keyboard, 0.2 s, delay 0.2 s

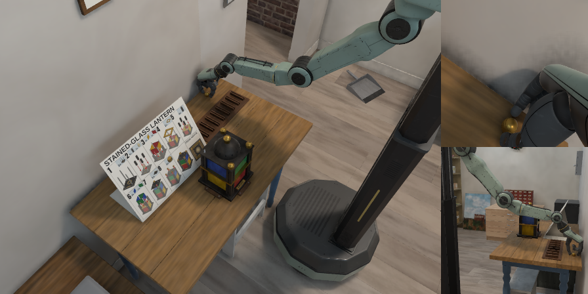R -63 1265 1325, 0 100 0, -81 0 59, 17, tips 19 31 148, 20 82 150, 8 52 90, -13 49 80. Base. Camera 1285, 0 79 61, 100 -1 0

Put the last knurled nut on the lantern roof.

> x17 thumb 0 -4 -1 index 0 4 -1
